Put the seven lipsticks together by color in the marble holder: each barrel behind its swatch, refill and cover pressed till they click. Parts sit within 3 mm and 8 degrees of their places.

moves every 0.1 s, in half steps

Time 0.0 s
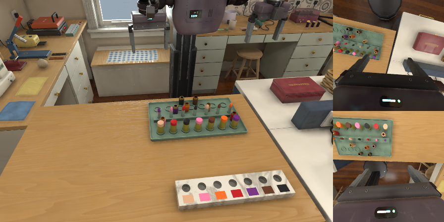C541 R485581427500600500403500476110e446502493 L590576438500600500597500524110e621500509

R502498502 L501500504
B502497496
B507488486
B513476472
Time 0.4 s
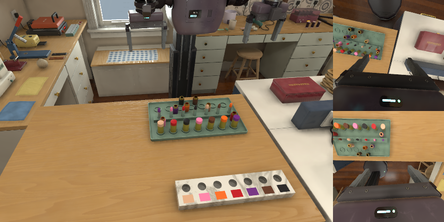C541 R480581427500600500402500479110e443501493 L586576435499600500598501521110e619500505

L491500494 B519465459
B523455449
B526449442
B527446438
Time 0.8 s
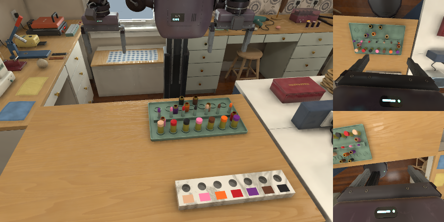C541 R440582422500600501400500495110e419502494 L546576412500600501600500505110e593501480

B527446437
B526448440
B523453446
B519461455
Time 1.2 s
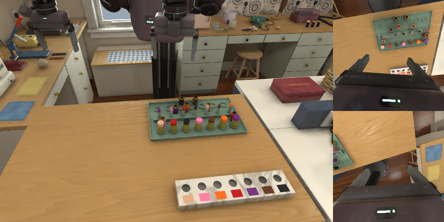C541 R399582426501600500401501513110e389502501 L501576399501600500599499487110e560500455

B515471466
B510483479
B504494492
hold
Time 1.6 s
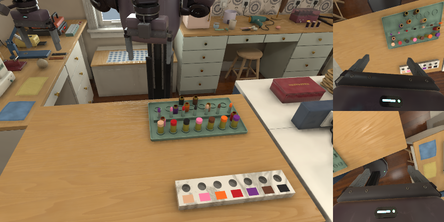C541 R387582429501600500402501518110e379501505 L487576396501600500598499482110e546500447

hold
hold
hold
hold
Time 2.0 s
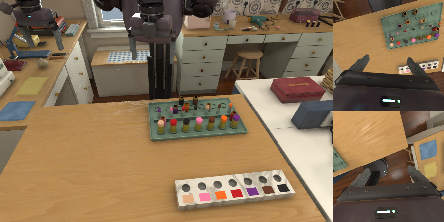C541 R388581429500600500402500518110e379502505 L489576396500600500598500482110e546500447

hold
hold
hold
hold
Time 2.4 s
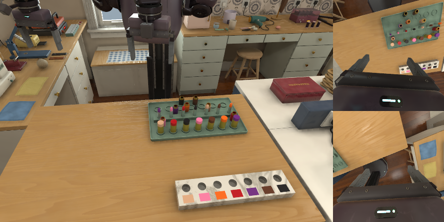C541 R388581429500600500402500518110e379501505 L488576396500600500598500482110e545500447

hold
L501506504500504498500
L506522511499516494500
L516538523498530487500
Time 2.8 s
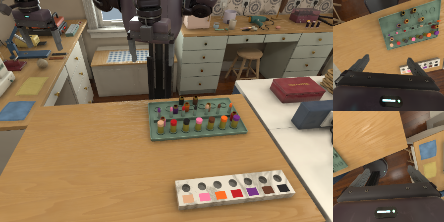C541 R387582429500600500402500518110e379502505 L489579397504600500596496474110e545501447

L526554534500544482500e494510489
L532566543502558478500e493514484
L541576551503570474500e493512484
L546580558506582471500e492512486
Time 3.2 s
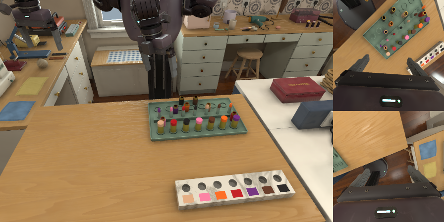C541 R388581429500600500402500518110e379501505 L496595407521598495571481433110e545502445

L551578563508588469500e491514484
L554572568512592470500e493516484
L556564568516594471500e495516485
L557558564516592471500e495516485
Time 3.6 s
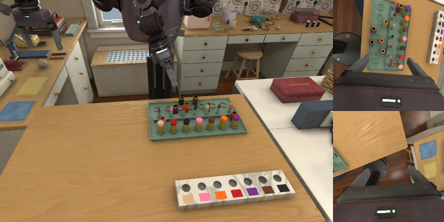C541 R388582429500600500402500518110e379502505 L508610421536592484505481402110e544505442

L552548559517586475500e494514487
L545538554516578479500e496512489
L538530546516566483500e498510491
L532522537513552486500e497512493
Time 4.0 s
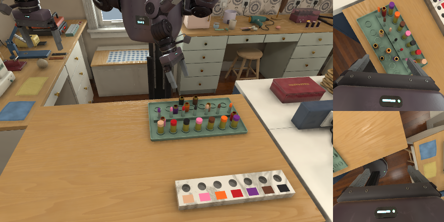C541 R388581429500600500402500518110e379501504 L517619432538588473449495414110e543508440

L521514527508536489500e497508493
L511506516505520495500
hold
L504498503500500500500
hold
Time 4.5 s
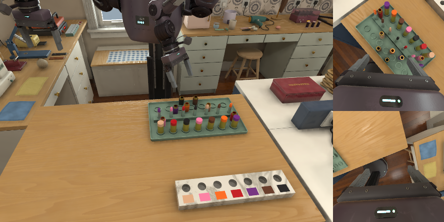C541 R388581429500600500402500518110e379502504 L519620434538588470438500421110e543508439

hold
L502500500
L502500500500500500460
L504506503500500500460
L504514503500500500460e486500497
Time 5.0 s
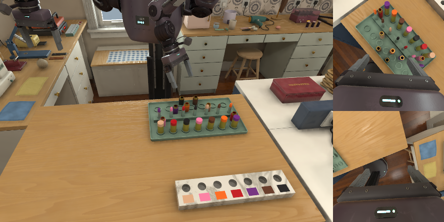C541 R388581429500600500402500518110e379502504 L519621434538588471438500421109e543509439

L502524502500496500500e471498501
L502530502500490500460e469506494
L504536503500488500460e475522483
L506542501500486502466e478530479
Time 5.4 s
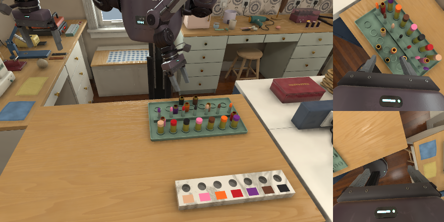C541 R387582429500600500402500518110e379501504 L519628435540588474444501417070e537511437

L506542501500486502500e480532480
L504536503500488500500e481532480
L503526505500490500500
L504520503
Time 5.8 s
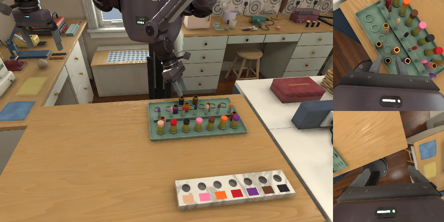C541 R388581429500600500402500518110e379502505 L520636435542588477451500413040e533517433

L502512502
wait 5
L504498503
hold
hold
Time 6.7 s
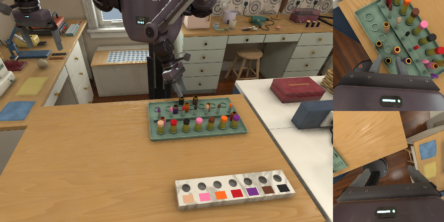C541 R388581429500600500402500518110e379502505 L520637435542588477451500413040e532518433

L502504502
L502522502
L502540502
L502544500
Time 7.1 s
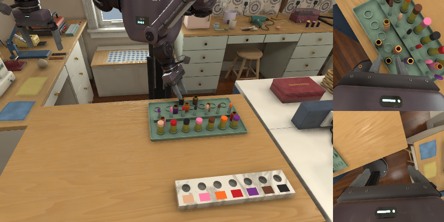C541 R388581429500600500402500518110e379502504 L520641435542588477451500413040e530522431

L500540500
L502524502
hold
hold
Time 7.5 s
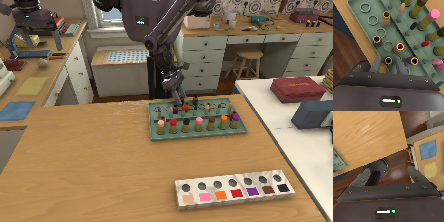C541 R388582429500600500402500518110e379502505 L519647435542588477451500413040e527527429

L502498502500500500460
hold
hold
hold
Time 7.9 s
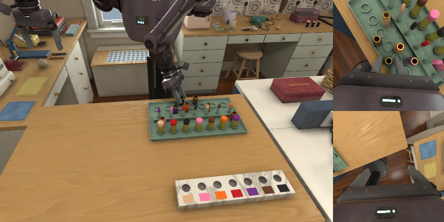C541 R388581429500600500402500518110e379502505 L519647435542588477451501413026e527527429

hold
hold
L502496500
L504476501
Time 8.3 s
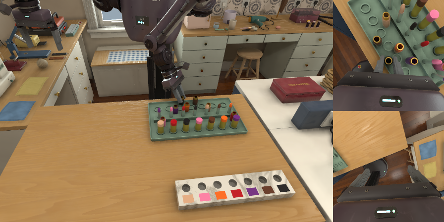C541 R388582429500600500402500518110e379502505 L519646435542588477451501413024e527526429

L504452499498502500500e521458516
L513430486498510500500e541436528
L524418470500518500500e568428538
L541430449500522500500e588440538
